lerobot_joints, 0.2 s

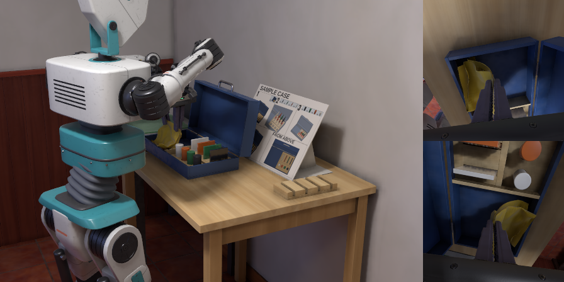R joints 110 -7 -119 72 -65 50 -3, 504 142 115, 17 27 -95, -95 29 -9, 4. L joints 86 49 -85 80 -77 82 -78, 535 244 113, -1 -32 -95, 95 -29 9, 4. Torso joints 396. Base. Camera -944 -1426 744, 69 66 -31, 69 -72 0
{"right_j1.pos": 109.6, "right_j2.pos": -7.5, "right_j3.pos": -119.3, "right_j4.pos": 72.4, "right_j5.pos": -64.5, "right_j6.pos": 49.9, "right_j7.pos": -2.9, "right_grip.pos": 3, "left_j1.pos": 85.7, "left_j2.pos": 48.9, "left_j3.pos": -85.4, "left_j4.pos": 79.6, "left_j5.pos": -76.7, "left_j6.pos": 81.9, "left_j7.pos": -78.4, "left_grip.pos": 4, "t1.pos": 395.6, "forward.pos": 0.0, "left.pos": 0.0, "turn_left.pos": 0.0}

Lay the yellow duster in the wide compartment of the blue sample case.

{"right_j1.pos": 104.6, "right_j2.pos": -7.7, "right_j3.pos": -120.6, "right_j4.pos": 66.8, "right_j5.pos": -65.5, "right_j6.pos": 49.1, "right_j7.pos": -7.4, "right_grip.pos": 5, "left_j1.pos": 83.2, "left_j2.pos": 43.8, "left_j3.pos": -85.8, "left_j4.pos": 71.8, "left_j5.pos": -77.9, "left_j6.pos": 79.4, "left_j7.pos": -81.7, "left_grip.pos": 0, "t1.pos": 395.6, "forward.pos": -0.2, "left.pos": -0.1, "turn_left.pos": 0.0}
